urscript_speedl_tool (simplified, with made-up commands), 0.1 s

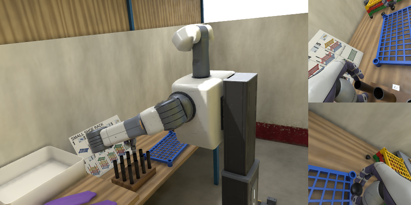R 99 743 1718, 0 100 0, -57 0 82, 26, tips 15 24 124, 24 65 125, 6 65 125, -10 41 56, -22 41 51. L -195 706 1317, 0 100 0, 17 0 -99, 34, tips 15 -23 124, 24 -72 125, 6 -71 125, -10 -40 66, -21 -39 60. Base. Camera 848, -3 30 95, 100 10 0

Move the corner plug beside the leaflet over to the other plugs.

right: speedl(in_tool([-0.224, -0.037, 0.070, 0.01, 0.00, -0.21]), a=5)
right: rq_move(227)
right: set_thumb([0.000, 0.000, 0.000])
right: set_index([0.000, 0.000, 0.000])
right: set_middle([0.000, 0.000, 0.000])
right: set_ring([-0.003, 0.012, -0.007])
right: set_little([0.000, 0.000, 0.000])
left: speedl(in_tool([0.000, 0.000, 0.000, 0.00, 0.00, 0.00]), a=5)
left: rq_move(165)
left: set_thumb([0.000, 0.000, 0.000])
left: set_index([0.000, 0.000, 0.000])
left: set_middle([0.000, 0.000, 0.000])
left: set_ring([0.000, 0.000, 0.000])
left: set_little([0.000, 0.000, 0.000])
set_base([0.000, 0.000, 0.00])
